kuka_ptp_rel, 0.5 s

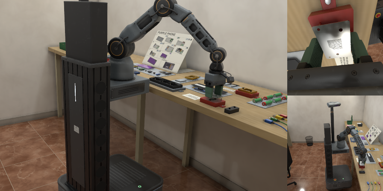R joints 66 41 93 0 47 -149, 259 -459 48, 0 0 -100, -99 13 0, 56. Torso joints 463. Base. Camera -895 -1142 422, 67 68 -29, 72 -69 4

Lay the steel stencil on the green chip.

PTP_REL {A1 -0.04, A2 1.52, A3 0.15, A4 -0.01, A5 -1.68, A6 0.05}
GRIP(53.2)
